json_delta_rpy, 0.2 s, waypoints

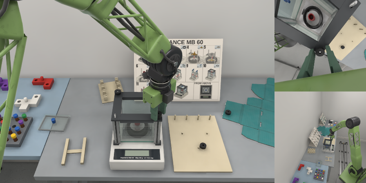R 680 -169 203, 1 0 -100, 98 -18 0, 33. Base. Camera 141 -451 814, 64 44 -64, 56 -83 -1

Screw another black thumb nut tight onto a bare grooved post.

{"arm": {"position": {"x": -0.1, "y": -0.4, "z": -0.2}, "rotation": {"roll": 0.0, "pitch": 0.0, "yaw": 20.7}}}
